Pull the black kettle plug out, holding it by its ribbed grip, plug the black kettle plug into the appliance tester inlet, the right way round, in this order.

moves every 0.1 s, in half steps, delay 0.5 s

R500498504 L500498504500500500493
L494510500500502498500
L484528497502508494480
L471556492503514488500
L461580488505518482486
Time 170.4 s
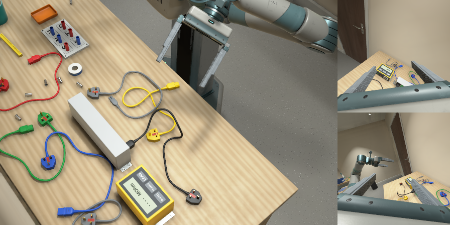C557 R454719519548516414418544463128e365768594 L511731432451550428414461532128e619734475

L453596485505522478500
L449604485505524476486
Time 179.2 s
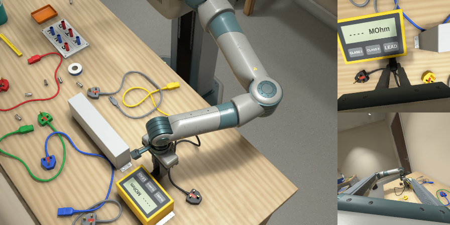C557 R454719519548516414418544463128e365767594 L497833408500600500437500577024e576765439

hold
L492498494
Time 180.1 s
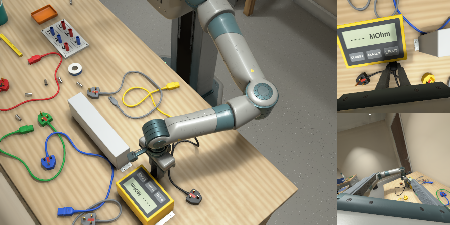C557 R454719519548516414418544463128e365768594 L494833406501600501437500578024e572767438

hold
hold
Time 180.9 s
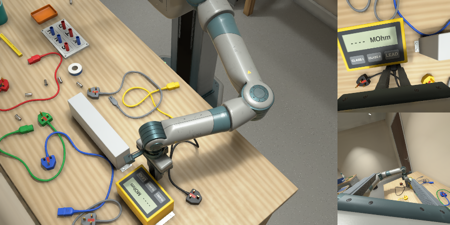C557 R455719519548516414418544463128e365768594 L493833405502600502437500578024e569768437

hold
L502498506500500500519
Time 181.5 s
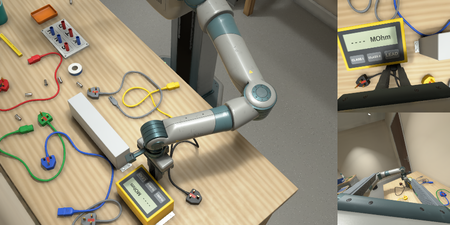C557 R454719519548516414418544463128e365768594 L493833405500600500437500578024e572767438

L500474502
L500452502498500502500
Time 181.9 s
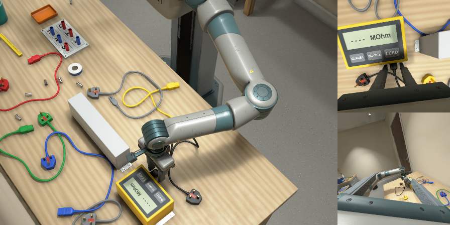C557 R454719519548516414418544463128e365767594 L494833405500600500437500577043e573767438

L502436502478500527500
L504440504474500532500
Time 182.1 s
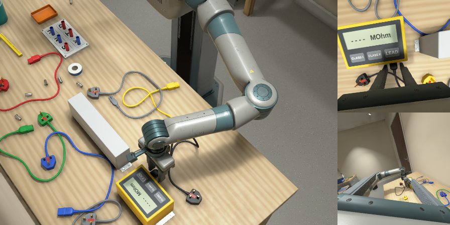C557 R454719519548516414418544463128e365767594 L494833405500600500437500577043e573767438

L506444506474500534500
L506444508472500536500
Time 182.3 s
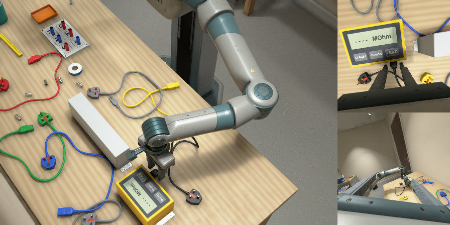C557 R454719519548516414418544463128e365767594 L494828405499600500437500577043e573766438

L507444510472500536500e584428559
L507446512474500534500e574434560
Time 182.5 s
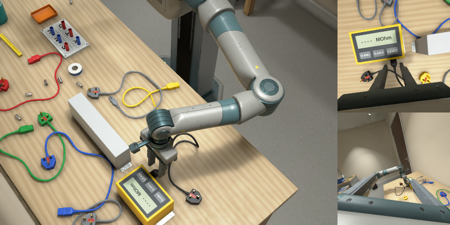C557 R454719519548516414418544463128e365767594 L494823405493600494437500577043e577763439

L505460510483500523500e549460541
hold
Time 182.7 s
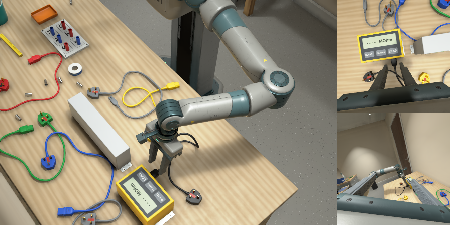C557 R454719519548516414418544463128e365767594 L494818405483598485437501577043e584757442

L500494502498500504500
L500498500
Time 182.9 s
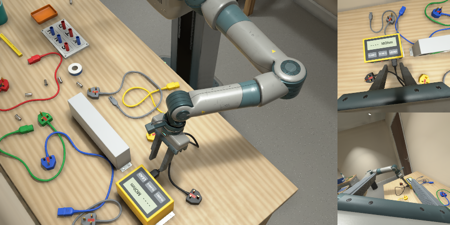C557 R454719519548516414418544463128e365768594 L495813406473594477436501577043e592751447

hold
hold
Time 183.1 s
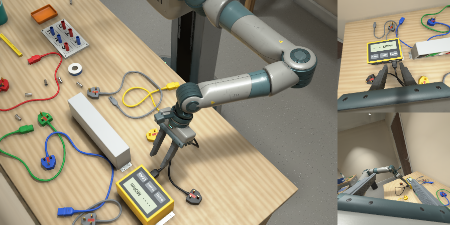C557 R454719519548516414418544463128e365768594 L495808406464588470436500577043e599744452

hold
hold
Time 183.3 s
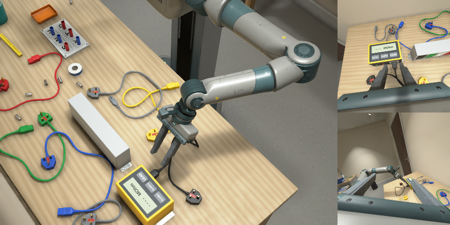C557 R454719519548516414418544463128e365768594 L496807407462587468436500577043e602742455

hold
hold
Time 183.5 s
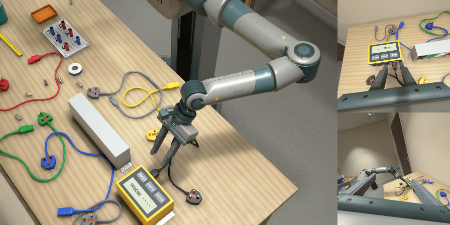C557 R454719519548516414418544463128e365768594 L496807406461587468436500577043e602742455

hold
hold
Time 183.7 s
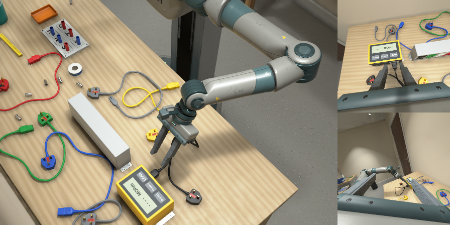C557 R454719519548516414418544463128e365768594 L496807407461587468436500577043e602742455

hold
hold
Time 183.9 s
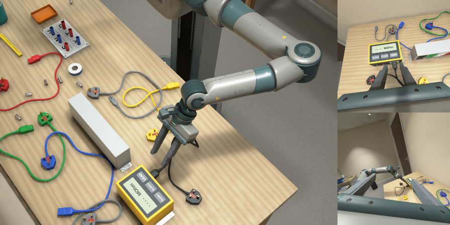C557 R454719519548516414418544463128e365768594 L496807407461587468436500577043e602742455

hold
hold
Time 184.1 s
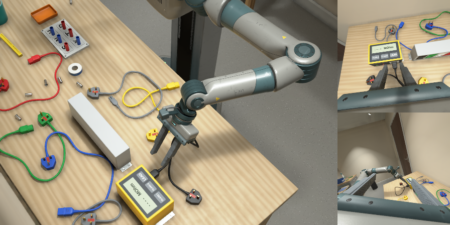C557 R454719519548516414418544463128e365768594 L496807407461587468436500577043e602742455

hold
hold
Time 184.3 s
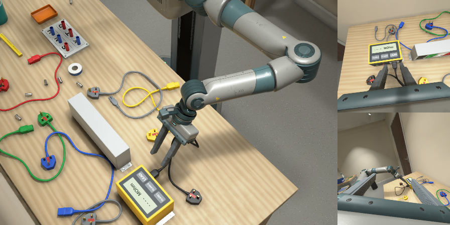C557 R454719519548516414418544463128e365768594 L496807407461587468436500577043e602742455

done
